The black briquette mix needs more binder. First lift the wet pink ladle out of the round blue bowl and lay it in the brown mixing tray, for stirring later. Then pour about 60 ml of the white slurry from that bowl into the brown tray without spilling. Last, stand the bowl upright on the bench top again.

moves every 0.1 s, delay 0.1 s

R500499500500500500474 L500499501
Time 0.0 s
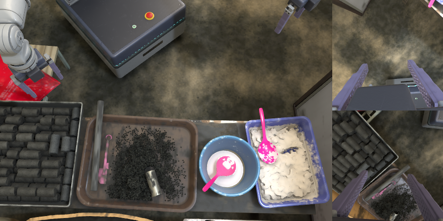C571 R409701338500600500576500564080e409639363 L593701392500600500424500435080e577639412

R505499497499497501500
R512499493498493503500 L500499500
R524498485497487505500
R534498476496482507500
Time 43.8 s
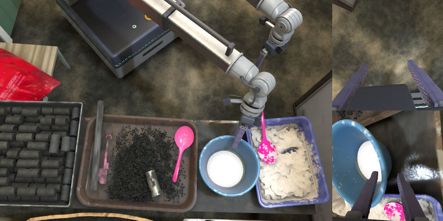C571 R555751307483586452529551581038e547697354 L593760392500600500424500435080e577697411

hold
R499498499
R500499500500500500488
hold
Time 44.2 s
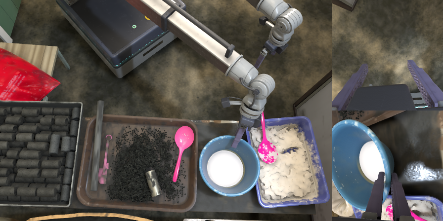C571 R555751305483586452529551581010e547697352 L593760392500600500424500435080e577697411

hold
hold
hold
hold
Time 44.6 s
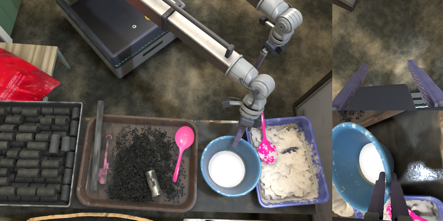C571 R555751305483586452530551581009e547697352 L593760392500600500424500435080e577697411

R500498501 L500498500
R500495501e500496500 L500495500e500496500
R500489500e500490500 L500489500e500490500
R499480500e500483500 L499481501e500483500
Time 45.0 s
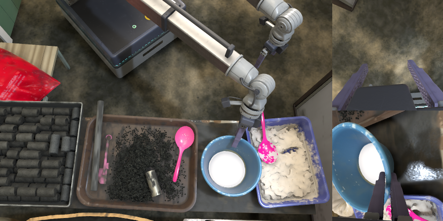C571 R555750306483586452529551581009e547695352 L593759392500600500424500435080e577695411

R499473500e500478502 L499474501e500478500
R499468501e501476505 L499469501e500476500
R500467500e501476505 L500468500e500476500
R500468500e501477504 L500468500e500477500
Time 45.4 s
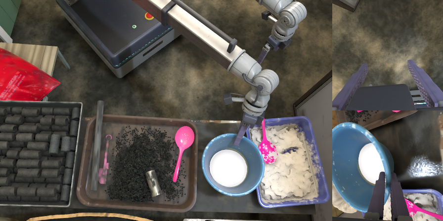C571 R555741306482585451529552580009e547686353 L593750392500600500424500435080e577686412

R499468500e500476503 L500467500e500476500
R499469501e500477502 L499468501e500477500
R499469501e500477502 L499468501e500477500
R499470500e500476501 L500468500e500476500
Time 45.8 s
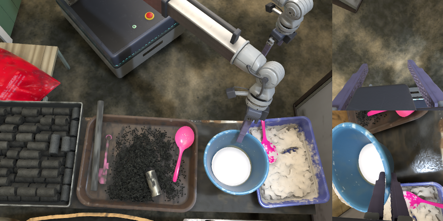C571 R555731305482585450529553580009e547676353 L593740392500600500424500435080e577676412

R499470500e500477501 L500468500e500477500
R499469500e500477501 L500468500e500477500
R500469500e501477502 L499468501e500477500
R500470501501500499500e500477501 L499469501e500477500
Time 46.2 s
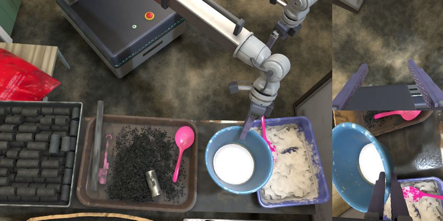C571 R555721305482585450529553580009e547666353 L593730392500600500424500435080e577666411

R500472501e500477500 L499471501e500477500
R499477501e499477497 L500475500e500477500
R499483500e499484496 L500482500e500484500
hold
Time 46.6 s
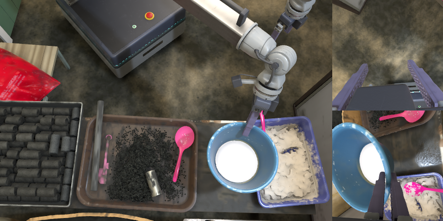C571 R555711305483586452529551581009e547657353 L593720392500600500424500435080e577657411

hold
hold
hold
hold
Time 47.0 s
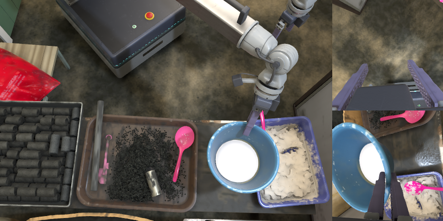C571 R555711305483586452529551581009e547657353 L593720392500600500424500435080e577657411

hold
hold
hold
hold
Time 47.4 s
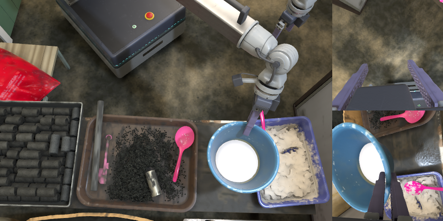C571 R555711305483586452529551581009e547657353 L593720392500600500424500435080e577657411

R499498501
R495498503500501500500
R490498505500502501500
R482499508501503500500
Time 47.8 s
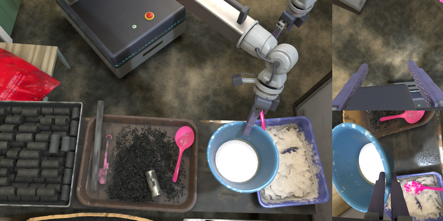C571 R554711306483586452530551581009e547657353 L593720392500600500424500435080e577657411

R476500511502504499500
R467502514503505498500
R462503516505507498500
R457505517506508497500
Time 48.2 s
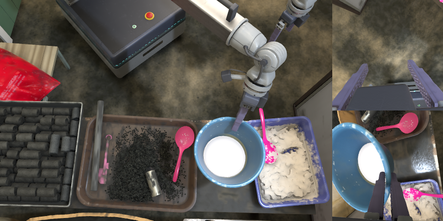C571 R545712310481588456534548581009e539657355 L593720392500600500424500435080e577657411

R457506517507508496500
R456506517508507495500
R456506516509507495500
R456506515510507495500
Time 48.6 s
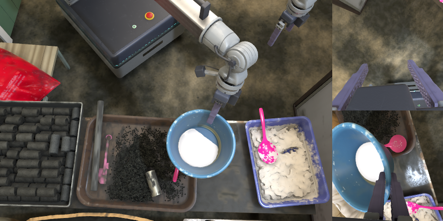C571 R526716317483594470547535581009e517657355 L593720392500600500424500435080e577657411

R457505514510508494500
R457504513509507493500
R459503511509507493500
R464501509508506494500
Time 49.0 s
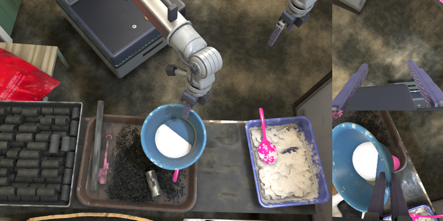C571 R508719323490598485558518580009e497657352 L593720392500600500424500435080e577657411

R471500506506504496500
R480499504504503497500
R486499503503502498500
hold
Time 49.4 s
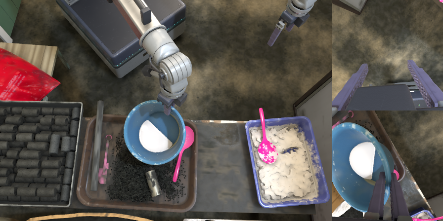C571 R498719325495600494563508577009e488657350 L593720392500600500424500435080e577657411

R497498501
hold
hold
hold
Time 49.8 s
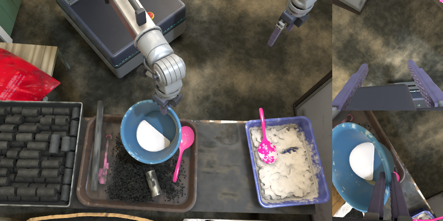C571 R496719325496600495564506577009e486657350 L593720392500600500424500435080e577657411

R500498501500500500500
hold
R500498500
hold
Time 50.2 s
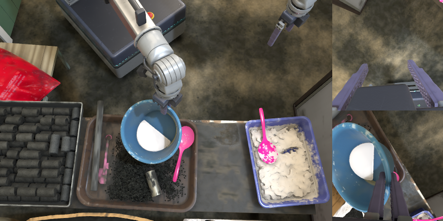C571 R496719325496600496564506577009e486657350 L593720392500600500424500435080e577657411

hold
hold
hold
hold
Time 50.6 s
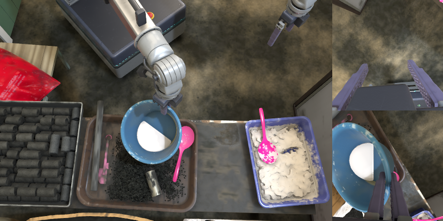C571 R496719325496600496564506577009e486657350 L593720392500600500424500435080e577657411

hold
hold
R498498500501501497500
R497498500503501494500
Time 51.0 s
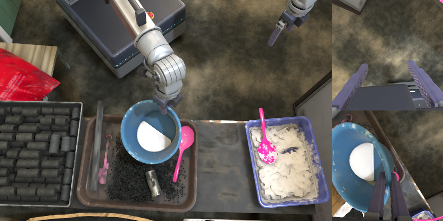C571 R496719325496600496564506577009e485657349 L593720392500600500424500435080e577657411

R495498497507501492500
R494497494510501491500
R493495492511500491500
R491493491511500490500
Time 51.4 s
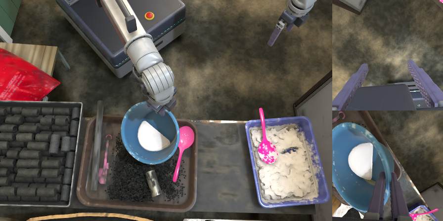C571 R495719324507600505565492576009e479657343 L593720392500600500424500435080e577657411

R491491491511500491500
R491490490511500491500
R492489491510500492500
R492489491508500493500
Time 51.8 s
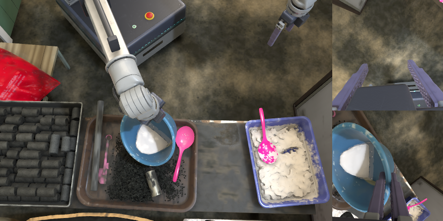C571 R491716320522595524561468572009e467657327 L593720392500600500424500435080e577657411

R493490493507500494500
R493490493506500495500
R493490493506500495500
R494490494505500496500
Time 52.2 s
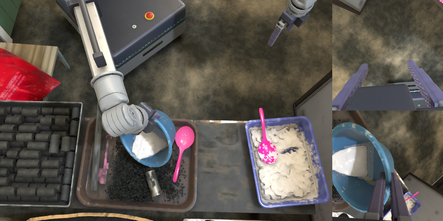C571 R488713316530589534558455568009e461657318 L593720392500600500424500435080e577657411

R495491495504500496500
R495492496504500497500
R496493496503500497500
R497494497502500498500
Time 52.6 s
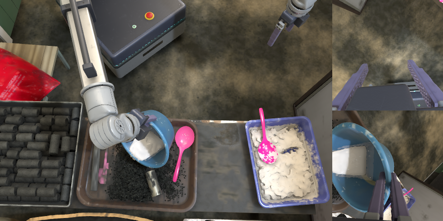C571 R486710314535585540555447564009e457657313 L593720392500600500424500435080e577657411

R498495499501500499500
R499497500
hold
hold
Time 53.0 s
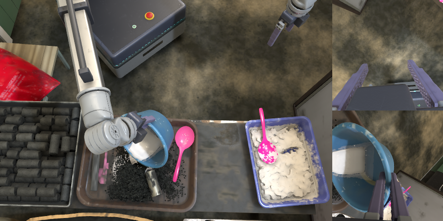C571 R486709313537583541554445563009e456657312 L593720392500600500424500435080e577657411

hold
R500498501500500500500
hold
hold
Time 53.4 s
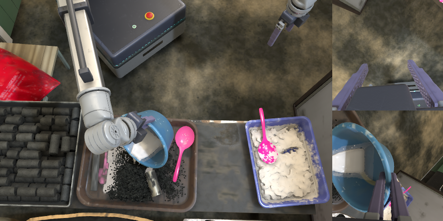C571 R486709313537583541554445563009e456657312 L593720392500600500424500435080e577657411

hold
hold
hold
hold
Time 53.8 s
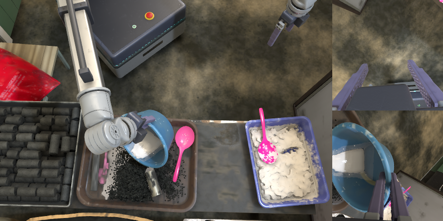C571 R486709313537583541554445563009e456657312 L593720392500600500424500435080e577657411

hold
R500499501499500500500
R503502504497500502500
R506507508494500505500
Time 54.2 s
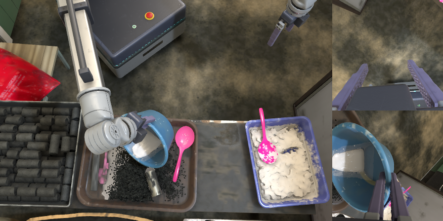C571 R486709313537584541554445564009e457657313 L593720392500600500424500435080e577657411

R510512512490500509500
R512515516486500511500
R514514516485500512500
R515512515484500513500
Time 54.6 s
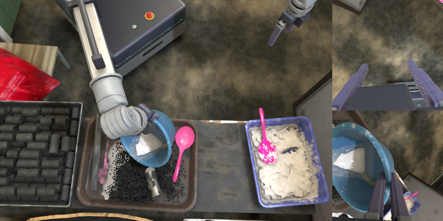C571 R489714317527591530559459570009e464657322 L593720392500600500424500435080e577657411

R520509510485498512500
R527506506485497512500
R536503500485495512500
R542501497485494511500
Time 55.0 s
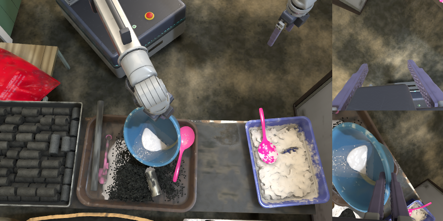C571 R499719322508599507562490578009e486657341 L593720392500600500424500435080e577657411

R547498493486493510500
R550496490486492509500
R552494487486491508500
R552492486487491507500
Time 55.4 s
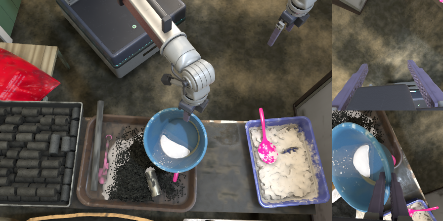C571 R516719319495599490555511583009e505657346 L593720392500600500424500435080e577657411

R552491484487491507500
R552489482486491507500
R551486480485491506500
R547485480486492506500
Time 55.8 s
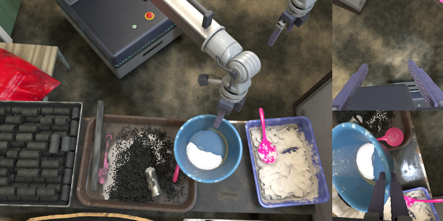C571 R538716312487595470542532585009e529657349 L593720392500600500424500435080e577657411

R536486484488493505500
R523487489490496503500
R509491495494498501500
hold
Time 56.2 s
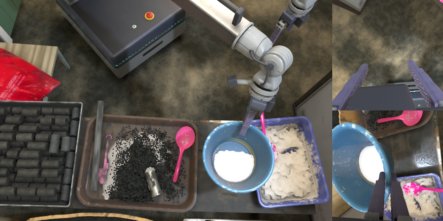C571 R553711305484587453531549581009e545657352 L593720392500600500424500435080e577657411

R500497500
hold
hold
hold
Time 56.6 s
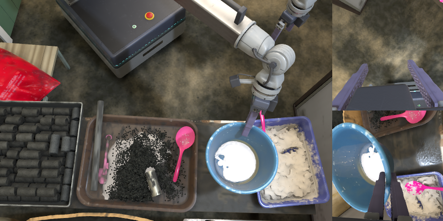C571 R554711305485586451530551581009e545657352 L593720392500600500424500435080e577657411

hold
R499498501499500500500
hold
hold
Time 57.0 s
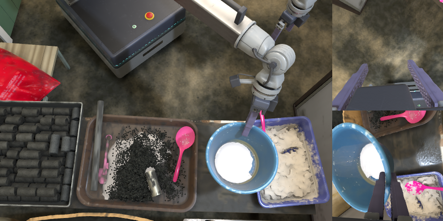C571 R554711305485586451530551580009e545657352 L593720392500600500424500435080e577657411

hold
hold
hold
hold
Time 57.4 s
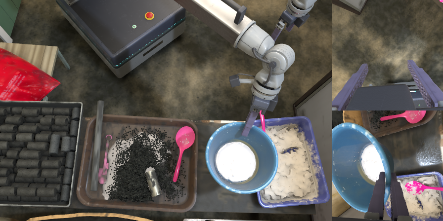C571 R554711305485586451530551580009e545657353 L593720392500600500424500435080e577657411

R499501500 L499501501
R499506500e501508500 L499507501e500508500
R499513500e501515500 L500514501e500515500
R500520501e501520499 L500520500e500520500
